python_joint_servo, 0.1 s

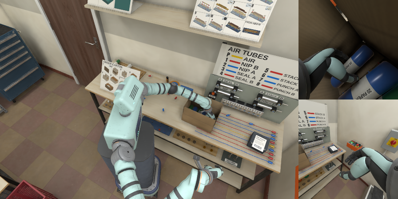R joints 59 78 -24 107 116 -80 78, 496 -233 430, 0 57 -82, 100 0 0, 32, tips 13 17 105, 18 62 106, 4 62 105. L joints 52 45 -52 55 89 -56 5, 601 310 33, -13 6 -99, -91 39 14, 48, tips 12 -8 105, 18 -70 105, 4 -69 105. Torso joints 319. Base. Camera 268 -565 1323, -12 63 -77, 99 14 -4
right.servo_j([1.030, 1.358, -0.425, 1.870, 2.022, -1.395, 1.367])
right.gripper.move(0.032)
right.move_thumb(0.013, 0.017, 0.105)
right.move_index(0.018, 0.062, 0.106)
right.move_middle(0.004, 0.062, 0.105)
left.servo_j([0.910, 0.787, -0.904, 0.968, 1.549, -0.977, 0.087])
left.gripper.move(0.048)
left.move_thumb(0.012, -0.008, 0.105)
left.move_index(0.018, -0.070, 0.105)
left.move_middle(0.004, -0.069, 0.105)
torso.move(0.319)
base.move(0.000, 0.000, 0.000)

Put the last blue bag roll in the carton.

right.servo_j([1.032, 1.359, -0.424, 1.870, 2.025, -1.396, 1.367])
right.move_thumb(0.013, 0.017, 0.104)
left.servo_j([0.928, 0.830, -0.915, 1.033, 1.564, -1.011, 0.142])
left.move_thumb(0.012, -0.009, 0.105)
left.move_index(0.018, -0.069, 0.105)
left.move_middle(0.004, -0.071, 0.105)
